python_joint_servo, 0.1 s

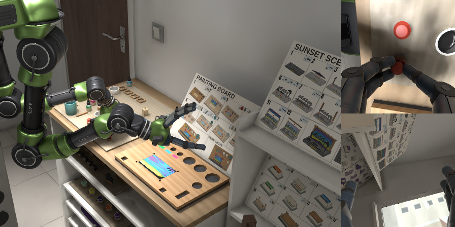R joints 46 -19 141 1 -58 -1, 398 -549 1196, 68 -69 24, -17 17 97, 126, tips 0 -75 146, 12 74 147, -12 74 147. L joints -32 -3 107 -18 -74 -148, 436 28 869, -9 0 -100, 100 0 -9, 10, tips 0 14 145, 12 -13 146, -12 -12 147. Torso joints 687. Base. Camera -429 -1413 1952, 55 66 -51, 77 -64 1
right.servo_j([0.810, -0.339, 2.465, 0.013, -1.007, -0.011])
right.gripper.move(0.126)
right.move_thumb(0.000, -0.075, 0.146)
right.move_index(0.012, 0.074, 0.147)
right.move_middle(-0.012, 0.074, 0.147)
left.servo_j([-0.561, -0.050, 1.865, -0.317, -1.297, -2.580])
left.gripper.move(0.010)
left.move_thumb(0.000, 0.014, 0.145)
left.move_index(0.012, -0.013, 0.146)
left.move_middle(-0.012, -0.012, 0.147)
torso.move(0.687)
base.move(0.000, 0.000, 0.000)

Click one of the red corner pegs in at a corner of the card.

left.servo_j([-0.592, 0.003, 1.891, -0.325, -1.381, -2.577])
left.gripper.move(0.000)
left.move_thumb(0.000, 0.006, 0.142)
left.move_index(0.012, -0.006, 0.144)
left.move_middle(-0.012, -0.004, 0.144)
